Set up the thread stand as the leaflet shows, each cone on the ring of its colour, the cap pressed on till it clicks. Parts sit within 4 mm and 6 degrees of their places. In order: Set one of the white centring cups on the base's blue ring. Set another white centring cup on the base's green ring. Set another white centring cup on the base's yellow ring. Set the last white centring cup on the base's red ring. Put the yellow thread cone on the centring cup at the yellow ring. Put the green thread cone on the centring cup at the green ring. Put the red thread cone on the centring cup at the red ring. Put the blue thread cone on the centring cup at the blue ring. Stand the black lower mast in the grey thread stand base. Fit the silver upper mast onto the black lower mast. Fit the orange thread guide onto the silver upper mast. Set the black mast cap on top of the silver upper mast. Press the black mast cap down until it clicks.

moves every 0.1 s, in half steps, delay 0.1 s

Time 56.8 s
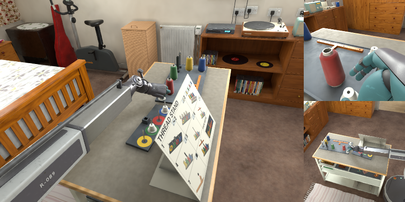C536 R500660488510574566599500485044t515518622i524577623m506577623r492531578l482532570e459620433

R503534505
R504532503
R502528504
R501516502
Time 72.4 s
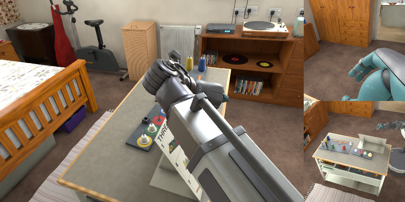C536 R539593378521576561596496471037t515522621i524574623m506574623r492531578l482532570e513566333

B520458522
B522456524
B523454526
B524451527
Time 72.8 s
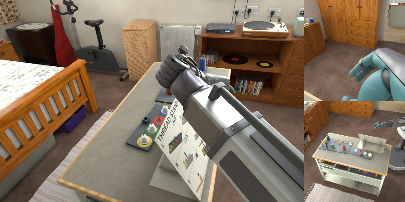C536 R545593388517576563598496478037t515522621i524574623m506574623r492531578l482532570e523566341

B525449528
B526447529
B528445530
B529443531
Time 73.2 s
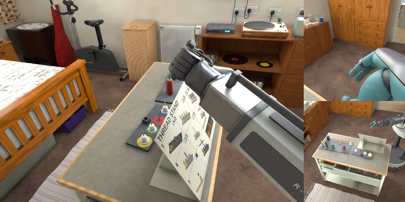C536 R551593399512576564599496486037t515522621i524574623m506574623r492531578l482532570e531566348

B530441532
B530440533
B531438534
B531437534
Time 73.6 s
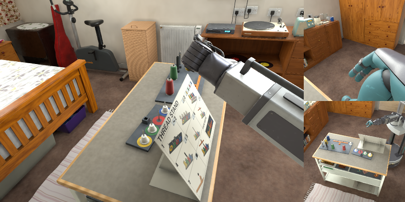C536 R558593413506576565600496496037t515522621i524574623m506574623r492531578l482532570e543566361

B532436535
B533435536
B534434536
B534434536
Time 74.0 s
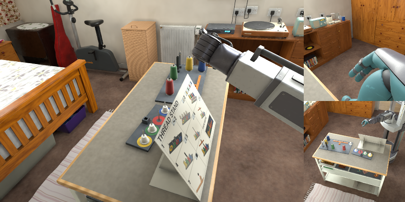C536 R563593430499576565600496506037t515522621i524574623m506574623r492531578l482532570e554566376

B534433537
B534432537
B534432537
B535432538
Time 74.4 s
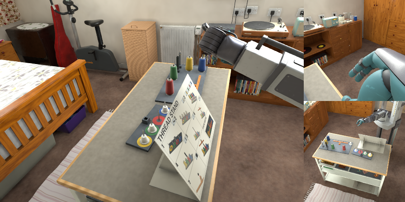C536 R567593450491576564598496519037t515522621i524574623m506574623r492531578l482532570e566566397

B535432538
B535432537
B534433537
B534434537
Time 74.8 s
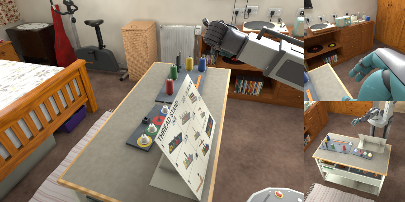C536 R568593468483576563595496530037t515522621i524574623m506574623r492531578l482532570e573566415

B533434536
B533435535
B532436535
B532436535
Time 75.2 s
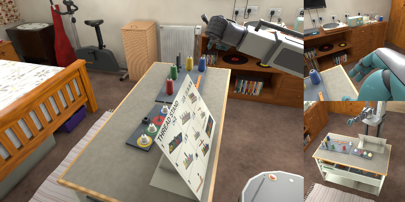C536 R568593483477576561592496539037t515522621i524574623m506574623r492531578l482532570e577566429

B531438534
B531440533
B530441532
B529443532
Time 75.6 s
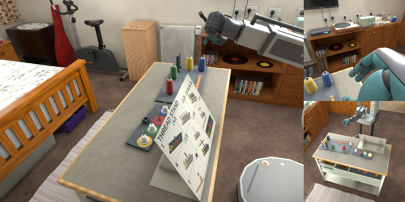C536 R565593501471576558587496549037t515522621i524574623m506574623r492531578l482532570e581566451

B528445531
B526447529
B525448528
B525450527
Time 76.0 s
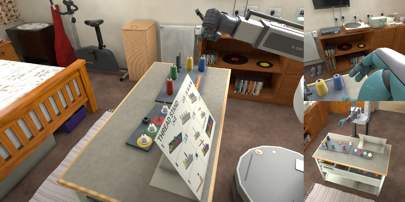C536 R562593514466576555583496556037t515522621i524574623m506574623r492531578l482532570e582566463

B523453525
B522456524
B521458523
B519461522
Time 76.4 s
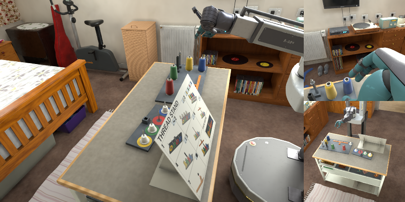C536 R558593527461576552578496563037t515522621i524574623m506574623r492531578l482532570e582566479

B518463520
B517466518
B515469517
B513472515
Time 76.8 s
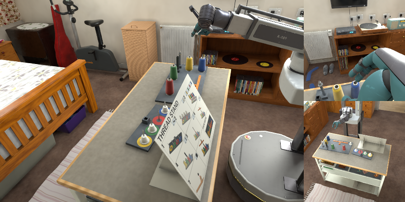C536 R555593535459576550574496567037t515522621i524574623m506574623r492531578l482532570e581566487

B512475513
B511478512
B509482511
B507485508
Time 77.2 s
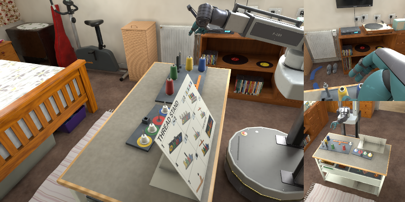C536 R552593540457576548572496570037t515522621i524574623m506574623r492531578l482532570e580566495

B506488506
B504491505
B502494503
hold
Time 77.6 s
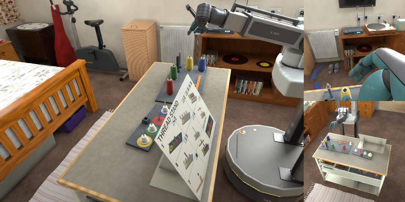C536 R551593543456576548570496571037t515522621i524574623m506574623r492531578l482532570e580566498

hold
hold
R499518482499494498500t500496500i500503500m500503500
R502538460497488497500
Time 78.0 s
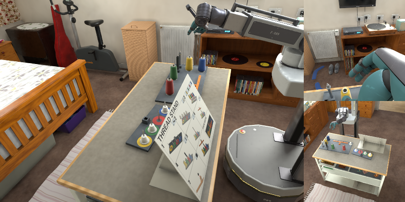C536 R551594542456576547570496571037t515522621i524574623m506574623r492531578l482532570e580566499

R505552441497484497500
R506562430496482495500
R505568426495480495500
R504570424495478495500
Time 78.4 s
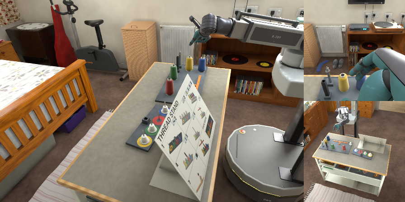C536 R552606528453578540560495580044t515518621i524577623m507577623r492531578l482532570e585574489

R504570422495478495500
R504568422494478493500
R504568424494478493500
R504568424494478493500
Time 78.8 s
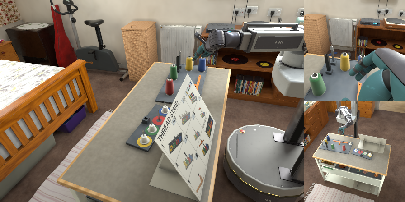C536 R553621510450581530546496588044t515518621i524577623m507577623r492531578l482532570e591585477

R504568424494480493500
R504568424493480496500
R504568422493478496500
R504568424494478493500
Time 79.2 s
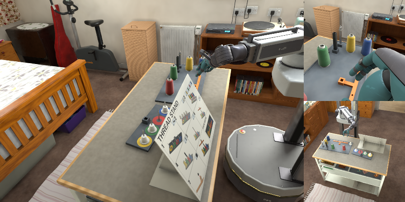C536 R554636493449584520532497595044t515518621i524577623m507577623r492531578l482532570e596596467

R503562429494480493500
R502554437495482495500
R502542454495486497500
R500528471497490497500
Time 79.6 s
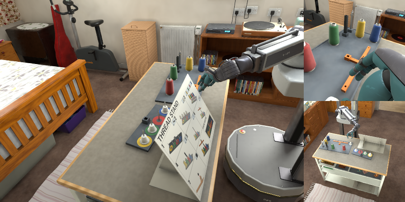C536 R555650477450586510518499598044t515518621i524577623m507577623r492531578l482532570e600606457

R501512487
hold
hold
hold
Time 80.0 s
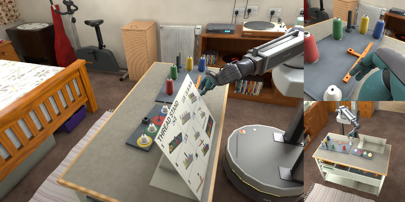C536 R556652474451587508515500599044t515518621i524577623m507577623r492531578l482532570e601608454

hold
R485518506
R471538508
R463546510
R465544509498500501500
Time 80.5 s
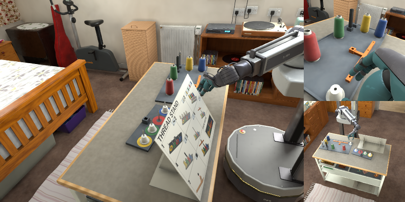C536 R552657475451587508515499599044t515518621i524577623m506577623r492531578l482532570e596613455

R473538507
R479530506
R485526504
R486522504
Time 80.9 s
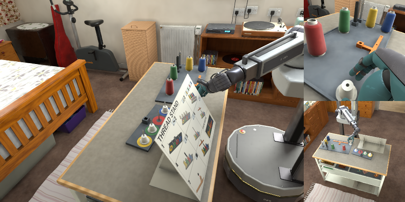C536 R546665476451587507515500599044t515518621i524577623m507577623r492531578l482532570e591619455

hold
R497504503
Rt500502500i500498500m500499500
Rt500505500i500495500m500495500
Rt500509500i500491500m500492500
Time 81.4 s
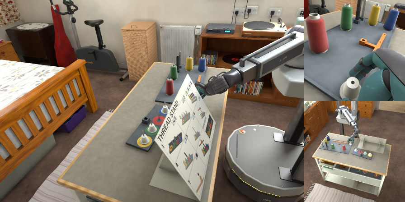C536 R545668476451587507515500599044t515518621i524576623m507577623r492531578l482532570e590621455

Rt500511500i500490500m500489500
Rt501500500i500499500m500499500
Rt501505499i499497499m500498499r500500498l501500499
Rt501510497i499496499m499495498r500499496l501499496
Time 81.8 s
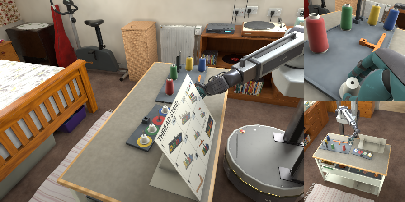C536 R545668476451587507515500599027t515526622i524567623m507569623r492531578l482532570e590621455

Rt501515496i499492499m499492498l502499496
R501498502r500499496l502499496
R501490502i499493499m500492498r500499496l502500496
R499478502t500510498i499494499m500493498r500499496l501499496
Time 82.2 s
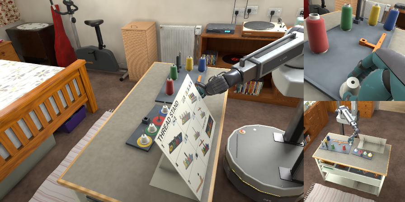C536 R545667476451587507515500599024t516528621i523566623m506568623r492530574l483531566e591620455

R499466502t500508498i500496499m500494498r500499496l501499496
R499458502r500499496l501499496
R499460502r500499496
R499468502r500499496
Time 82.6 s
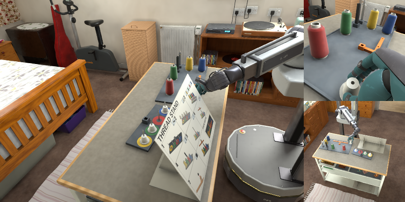C536 R545661476451587507515500599024t515528622i524566623m506568623r492529571l484530561e591615456

R499482502r500499496l500501499
hold
hold
Rr500500497l500501499
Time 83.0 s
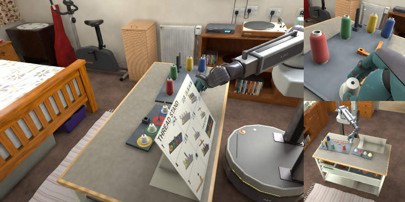C536 R545656476451587507515500599024t515528622i524566623m506568623r492528567l484531558e591611456

R497500503500498500500
R489498511500490500500
R477496521500482500500
R465494530500472500500
R458494534501466502500t501510497i499496499r500501498
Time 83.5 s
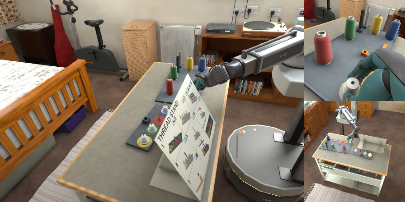C536 R541656479451587503505500600024t515528622i524566623m506568623r492528565l483531557e590611461

R455492531501462502500t501512497i499495499m500493498
R452492523500462500500t501513496i499494499
R452490515500462500500t501514496m500492498
R450490507501462502500i499493499
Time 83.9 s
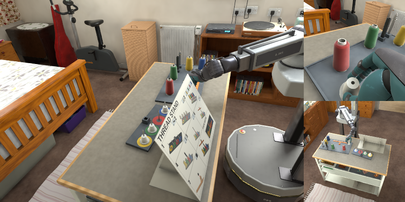C536 R533655483452587491481500598024t515528621i524566623m506568623r492529564l483531557e589610469

R449488497501462502500m500491497
R449488489500462500500r499500498
R448486483498460501500
R448486483499460502500
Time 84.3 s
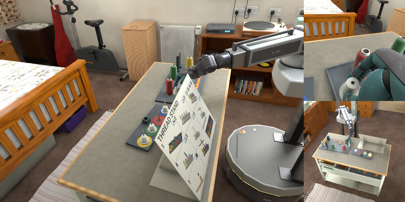C536 R522652482456587478454500589023t515528622i524565623m506568623r492529564l483531557e584608476

R447486481501462502500
R447486481500462500500
R447486479500462500500
R447486479499462502500
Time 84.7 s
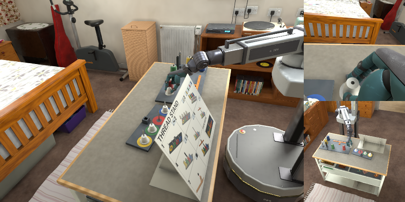C536 R511650477465587467431500572023t515528622i524565623m506568623r492528564l483531556e575606481

R450486476499462502500
R455486473498460501500
R462488469500460500500
R471490462500462500500
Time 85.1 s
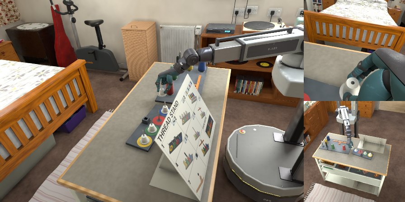C536 R500646470477587457411499546023t515528622i524565623m506568623r492528564l483531556e561603486

R480492456498462501500
R485492452498462501500
R489492453498464501500
R494494456498468501500
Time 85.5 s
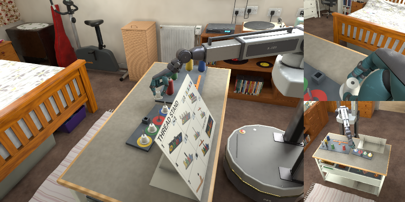C536 R497645462488587453403499523023t515528622i524565623m506568623r492528564l483531556e555602486

R497494466498476501500
R498496478500484500500
Rt501512497i499494499m500493498
Rt501509498i499495499m500494498
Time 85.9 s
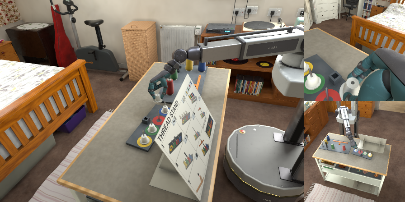C536 R496644454497587452400499504023t515528622i524565623m506568623r492528564l483531556e550601484

hold
Rt501510497
R499500498i499496499
R499502482
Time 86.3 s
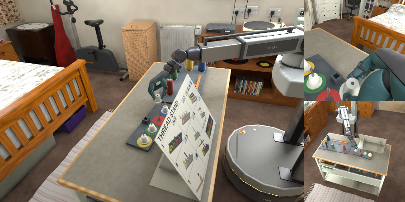C536 R496644454497587451400499504024t515527622i523565623m507568623r492528564l483531556e550601484

R499506465498498499500
R498508455
R498508455
R499506465
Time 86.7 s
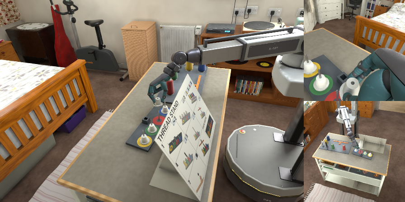C536 R496646445498587451400500503024t515528622i523565623m507568623r492528564l483531556e549603476

R499504475
R501506487498500499500
R499508498
R499508504
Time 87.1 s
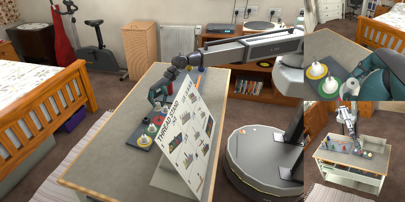C536 R496647440498587450400500503024t515528622i523565623m507568623r492528564l483531556e549604473

R499508502
R501512502
R501516502
R499528502
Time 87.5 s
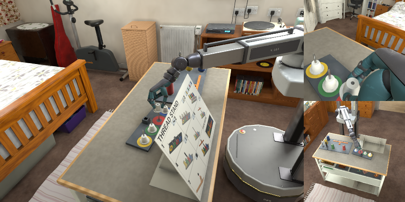C536 R496650440499587450400500503024t515528622i523565623m507568623r492528564l483531556e549607474

R499540502
R501550502
R501550502
R499542502
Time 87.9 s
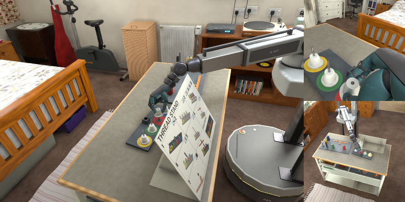C536 R496659440499586450400500503024t515528622i523565623m507568623r492528564l483531556e549615474

R499534502
R501524502
R501516502t501508498i500497500m500495499r500500499
R499508502t500503500i500499500m500498500
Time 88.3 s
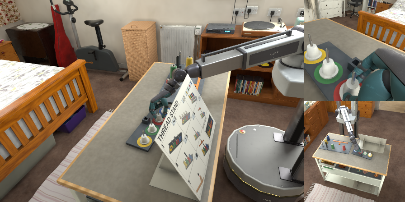C536 R496666440499586450400500503024t515527622i523565623m507567623r492528564l483531556e549620474

Rt500499500i500500499m500501500r499500500l499500500
Ri500501500r499500500l499500500
Rt500499500r500500499l501500500
Ri500501500m500501500r501500500l501500500
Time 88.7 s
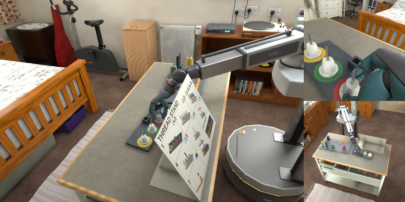C536 R496666441499586450400500503027t515526622i523566623m507569623r491528564l482531556e549621474

Rt500497500i499503500m500503500
Rt500494500i500507500m500506500r500500503l500500502
Rt500495500m500504500r500499505l500500508
Rt500498500r499502509l500500510
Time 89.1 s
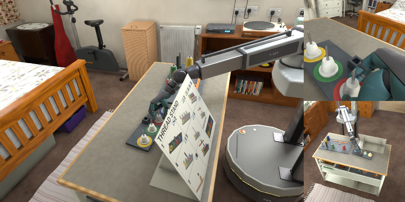C536 R496666441499586450400500503033t515523622i523570623m507572623r492528565l483531556e549621474

Rr499501506l500501510
Rr499501504
Rr500501503
Rr500501502
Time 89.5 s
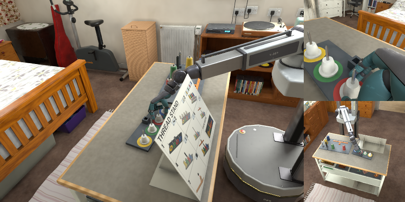C536 R496666441499586450400500503038t515521622i523574623m507574623r491530575l482532567e549621474

Rr500501502l500501502
Rr500501502l500501502
hold
Rl500500502
hold
R501498502
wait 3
R499478513
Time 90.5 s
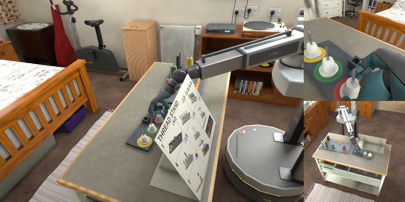C536 R496666441499586450400500503038t515521622i523574623m507574623r492531578l482532570e549620474

R501456527t500499500i500501500m500501500
R504440538t500496500i500505500m500504500
R509432547498502501500t500492500i500508500m500508500
R519426561494504500500t500491500i500509500m500509500
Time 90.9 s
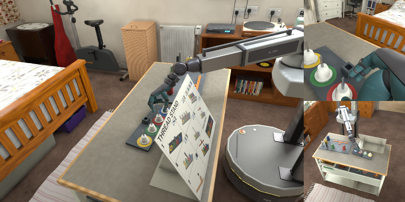C536 R497656446498586450400500504042t515519622i523576623m507576623r492531578l482532570e549614477

R530426571492506500500i500506500
R534430578490506501500
R537436581490506501500
R538446587488506501500
